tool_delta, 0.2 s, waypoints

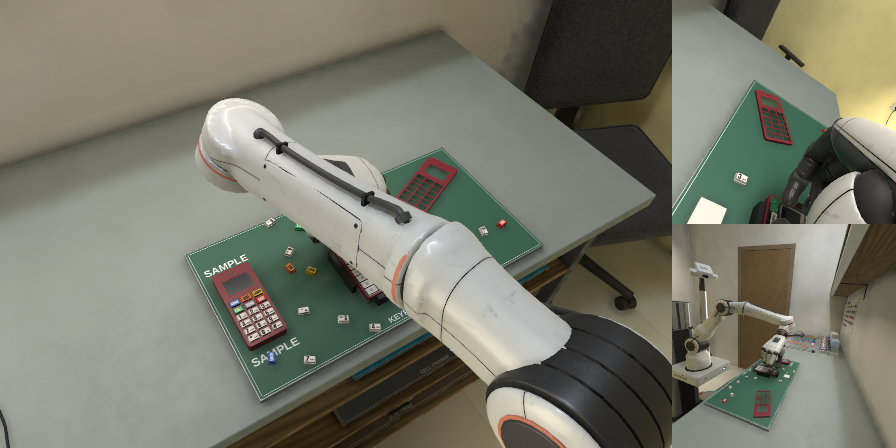R 42 645 516, 7 100 3, 91 -8 40, 4, tips 24 48 155, 25 85 157, 9 61 105, -14 57 94, -31 56 83. Base. Camera 688, 3 77 63, 100 -5 0

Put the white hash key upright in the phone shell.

R495508495500500494501t500500500i500500500m500500500r500500500l501499502
